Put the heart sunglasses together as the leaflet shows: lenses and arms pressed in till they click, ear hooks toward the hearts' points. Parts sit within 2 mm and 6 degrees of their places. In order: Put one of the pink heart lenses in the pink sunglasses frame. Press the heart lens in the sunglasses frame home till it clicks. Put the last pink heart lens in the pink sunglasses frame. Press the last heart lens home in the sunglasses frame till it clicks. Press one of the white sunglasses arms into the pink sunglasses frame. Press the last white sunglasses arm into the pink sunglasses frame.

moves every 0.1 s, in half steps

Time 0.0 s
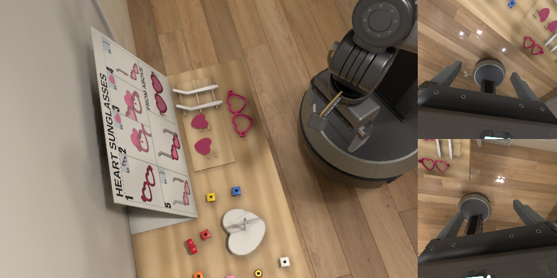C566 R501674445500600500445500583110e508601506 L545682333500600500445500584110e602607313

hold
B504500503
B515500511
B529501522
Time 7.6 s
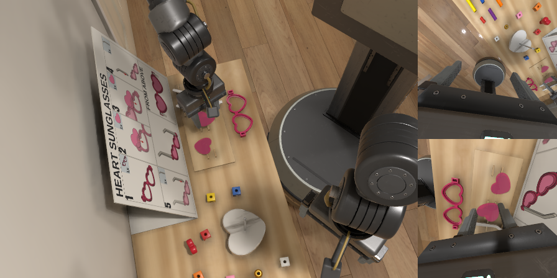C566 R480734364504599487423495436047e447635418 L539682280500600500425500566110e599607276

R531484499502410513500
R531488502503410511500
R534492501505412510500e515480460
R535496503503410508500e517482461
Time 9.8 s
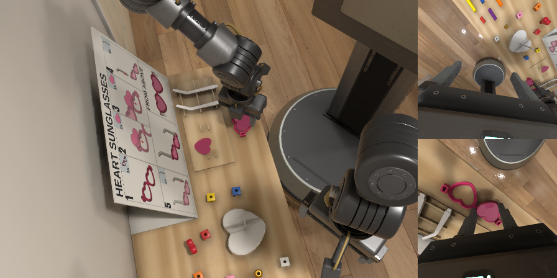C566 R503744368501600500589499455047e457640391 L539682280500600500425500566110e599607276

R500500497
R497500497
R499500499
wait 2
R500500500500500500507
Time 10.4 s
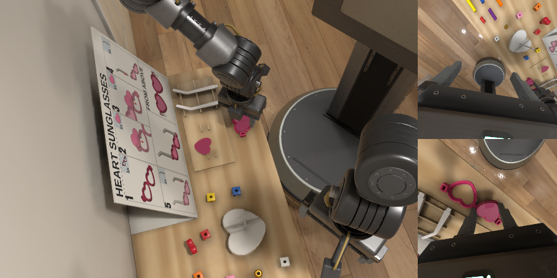C566 R502744368501600500589499455047e457640391 L539682280500600500425500566110e599607276

R500498500
Re501490499
hold
hold
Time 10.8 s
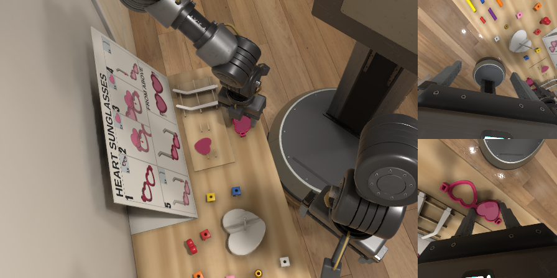C566 R502744368501600500589499455054e457639390 L539682280500600500425500566110e599607276

hold
R500498500499500501460
R500496497499500501460
R500496494499500501460
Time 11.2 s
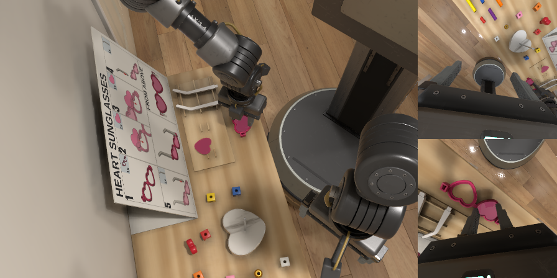C566 R502743367501600500589499455030e458639390 L539682280500600500425500566110e599607276

R501498493500500503463
R501500493
R501502496
R500506497
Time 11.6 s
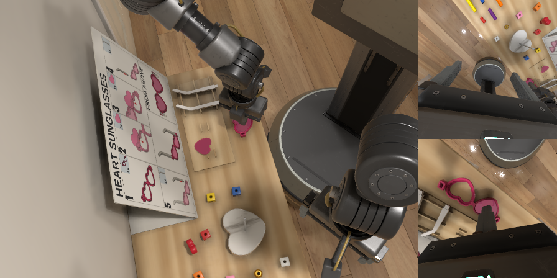C566 R503744366500600500589500455000e459638389 L539682280500600500425500566110e599607276

R500510500
R500510500
R501508501
hold
hold
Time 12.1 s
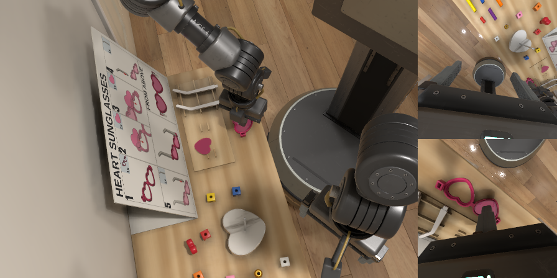C566 R503745366499600500589500455000e459640388 L539682280500600500425500566110e599607276

R501498501
R501492501
R500490500
hold
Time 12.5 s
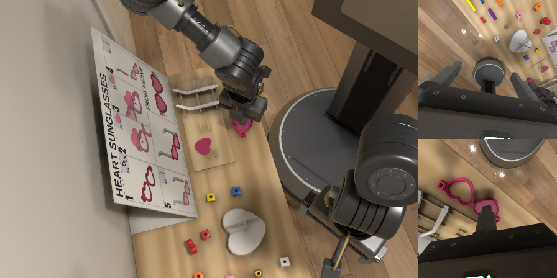C566 R503744366500600500589500455000e459639389 L539682280500600500425500566110e599607276

R500498500
hold
hold
R500494500500510500540
R497486500500526500540
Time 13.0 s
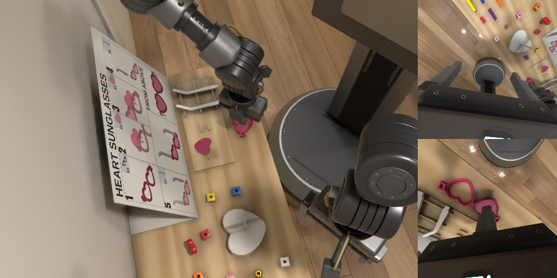C566 R503743366500600500587500451000e459638389 L539682280500600500425500566110e599607276

R490472499499548499540
R483462498499568499540
R476456497500580500540e491458527
R473456494500586500536e495456526
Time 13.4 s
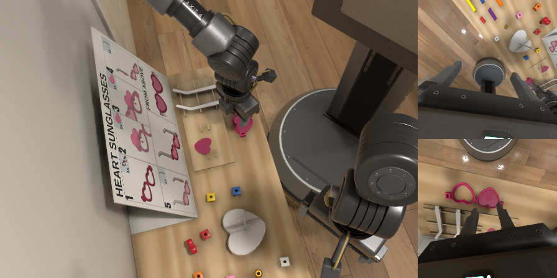C566 R499735366500600499555500416048e457633393 L539682280500600500425500566110e599607276

R470458491500586500500
R468464490500588500500
R466468487497588497500
R464474486493586496500
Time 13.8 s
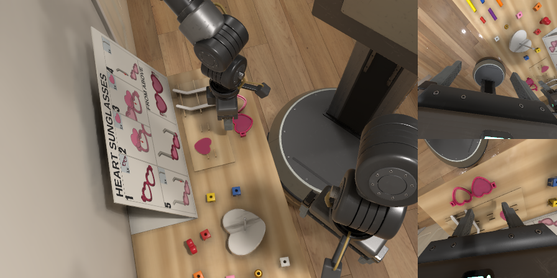C566 R493729364500600499504499400062e455627400 L539682280500600500425500566110e599607276

R463480485488586495500e483494545
R462486482486586495500e485496543
R462494479486586492500e485508540
R462500479487584491500e483518539
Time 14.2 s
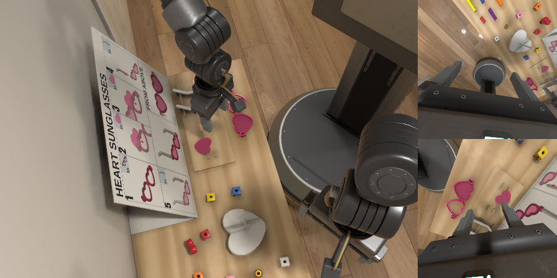C566 R486726360501599490446492416062e452626409 L539682280500600500425500566110e599607276

R462510476487584488500e483524536
R464520477488582486500e486530527
R469532477492574488500e489534512
R476536478497560489500e494534497
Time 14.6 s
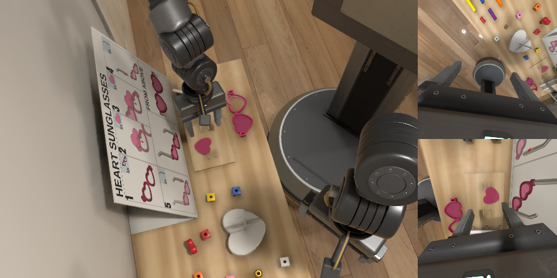C566 R478730355501598481407494464062e449632414 L539682280500600500425500566110e599607276

R487536485500536494500
R493526490500516497500
R498514496
hold
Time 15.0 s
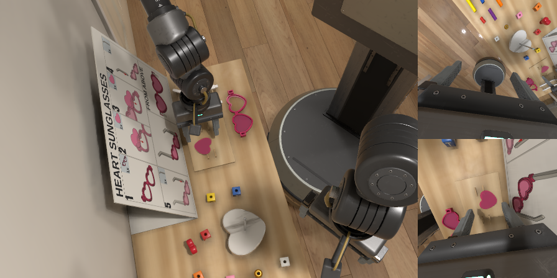C566 R476735353501598481403497475062e449637412 L539682280500600500425500566110e599607276

hold
hold
hold
R500502500500490500494
R500504497501480499500
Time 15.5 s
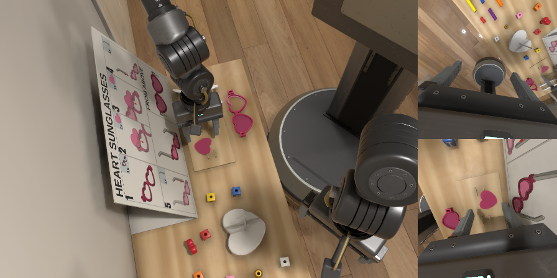C566 R476735353502598481404496473060e448637412 L539682280500600500425500566110e599607276

R498508496504468496500
R500514492504460496500
R500522492503470497500
R501528490501484499500
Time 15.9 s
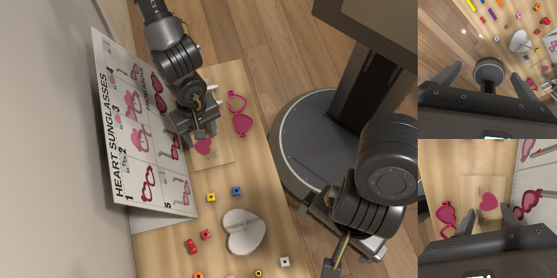C566 R476738352508598485412500452056e449639411 L539682280500600500425500566110e599607276

R502530491
R501526493
R503520497
R501512499e500504497
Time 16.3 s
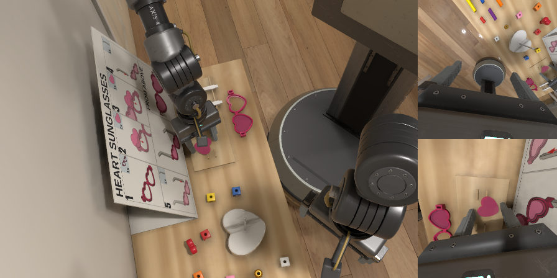C566 R476743350509599485413500450056e449643409 L539682280500600500425500566110e599607276

Re503500494
hold
R500500500
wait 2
R500500500500500500488
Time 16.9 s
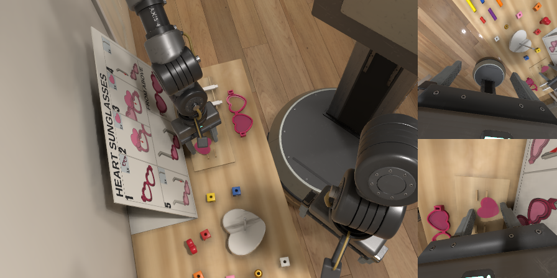C566 R476744350509598485413500450056e449643408 L539682280500600500425500566110e599607276

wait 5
R500500500500500500497
hold
hold
hold
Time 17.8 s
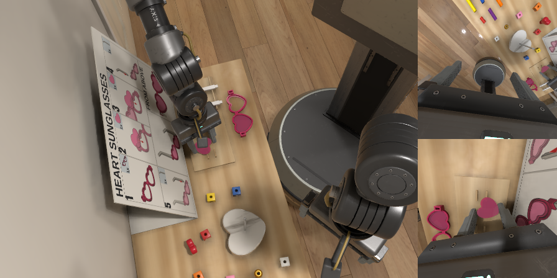C566 R476744350509598485413500450047e449643408 L539682280500600500425500566110e599607276

R500492500499488501500
R500484497496472504500
R500472494495448509500
R500464492495428512500e507460493
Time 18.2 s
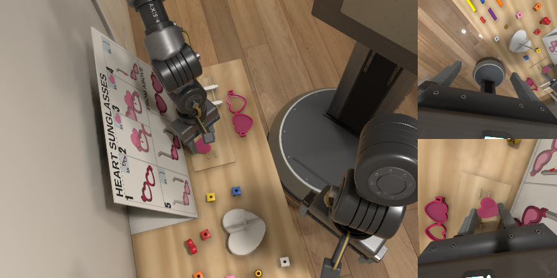C566 R476741350509598484424496435047e449641408 L539682280500600500425500566110e599607276

R501460490493414513500e509454490
R502460491492408514500e511456491
R506466497495408514500e510462493
R510468501496406516500e506472497
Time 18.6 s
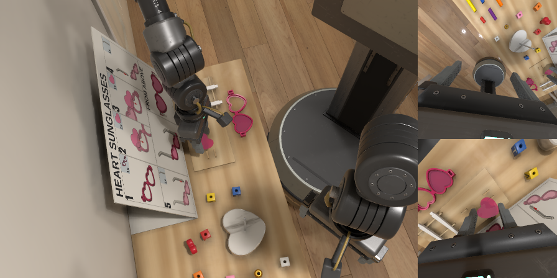C566 R477733348508599486485487402047e451632407 L539682280500600500425500566110e599608276

R512474508496406516500e504484498
R515478514498406514500
R518484519499408516500
R519486523501406514500
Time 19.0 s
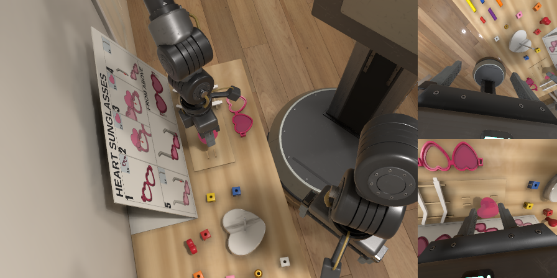C566 R480729350506599488542487410047e452628406 L539682280500600500425500566110e599607276

R522494529502406513500
R525496534500406511500e497500506
R527502541500406511500
R529508548502406510500
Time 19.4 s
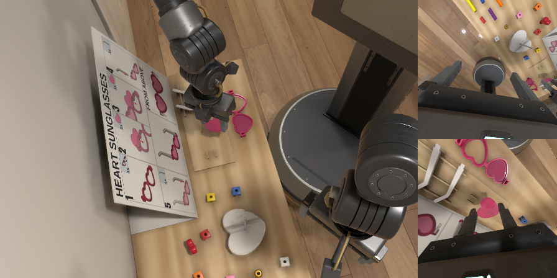C566 R485728357504600492589493455047e453627406 L539682280500600500425500566110e599608276

R532514551505406510500
R535520557506406508500
R538526559505404507500e494530495
R538532562503406506500e494542495
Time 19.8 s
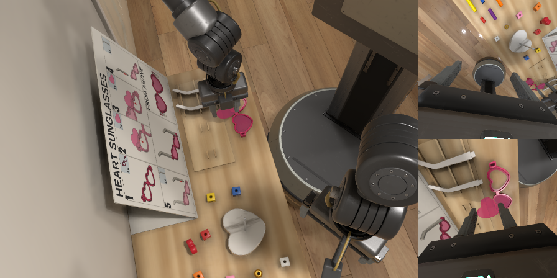C566 R492733370501600497596500528047e453629405 L539682280500600500425500566110e599607276

R535540562504414504500e494542489
R531542558504424504500
R523536540503442503500
R515530525500462500500
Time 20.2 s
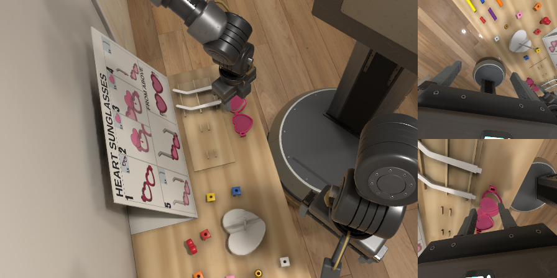C566 R498741380499600499571501570047e452637402 L539682280500600500425500566110e599607276

R508522515501482499500
R505518510501494499500
R502512504
R501508501
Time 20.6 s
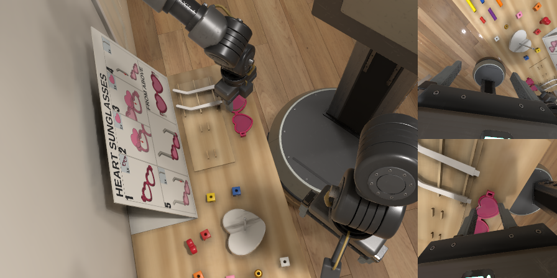C566 R499744382500600500567500574047e451642402 L539682280500600500425500566110e599607276

hold
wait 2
R500498497499500501500
R500498494
hold
